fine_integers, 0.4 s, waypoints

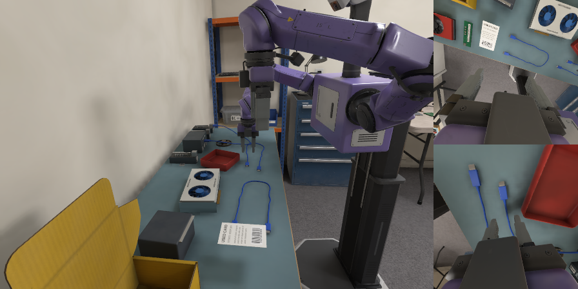R 431 -89 57, 0 0 -100, 99 -10 0, 37. L 447 393 342, 0 0 -100, 0 -100 0, 94. Base. Camera 525 965 507, 5 -93 -37, -100 -3 -6
43149,-8949,5650,23319,21039,33,3708,44718,39311,34175,-31406,-5,-11,9400,0,0,0

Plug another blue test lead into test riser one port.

44131,-3232,6802,23502,20835,29,4008,44759,39375,34132,-31416,-6,-6,9400,-4,0,1
